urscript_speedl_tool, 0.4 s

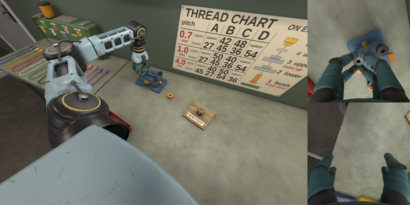R 407 252 -35, -1 100 -1, -4 1 100, 112, tips 19 -66 131, 19 66 131, -19 66 131, -19 -66 131. L -74 434 559, 0 100 0, 81 0 58, 0, tips 19 5 131, 19 -6 131, -19 -6 131, -19 4 131. Base. Head 47 52. Camera 521, 0 79 61, 100 0 0

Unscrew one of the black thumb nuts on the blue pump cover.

speedl(in_tool([0.000, 0.000, 0.000, 0.00, 0.00, 0.00]), a=5) # right
rq_move(0) # right
set_thumb([0.000, 0.000, 0.000]) # right
set_index([0.000, 0.000, 0.000]) # right
set_middle([0.000, 0.000, 0.000]) # right
set_ring([0.000, 0.000, 0.000]) # right
speedl(in_tool([0.000, 0.000, -0.001, -0.01, 0.00, -2.21]), a=5) # left
rq_move(255) # left
set_thumb([0.000, 0.000, 0.000]) # left
set_index([0.000, 0.000, 0.000]) # left
set_middle([0.000, 0.000, 0.000]) # left
set_ring([0.000, 0.000, 0.000]) # left
set_base([0.000, 0.000, 0.000])
set_head([0.00, 0.00])
